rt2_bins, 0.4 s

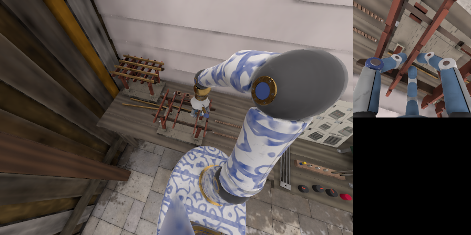R 383 159 232, 0 -6 -100, -1 100 -6, 21, tips 0 -19 147, 15 9 146, -16 10 147. Base. Camera 3 170 824, 47 14 -87, 29 -96 0

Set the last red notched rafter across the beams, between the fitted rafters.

0 156 130 161 130 128 110 216 128 128 128 128 128 128 128 128 128 128 128 128
